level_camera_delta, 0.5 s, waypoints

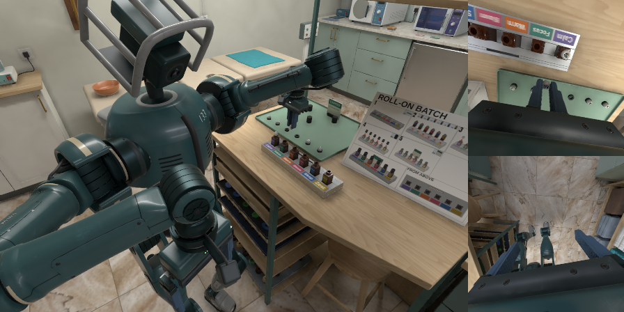R -71 454 251, 0 100 0, -64 0 -77, 110. L 216 561 961, 0 100 0, -53 0 85, 14. Base. Camera 685, -2 60 80, 100 4 0

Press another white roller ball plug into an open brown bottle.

L467504443499500501486 B500500500
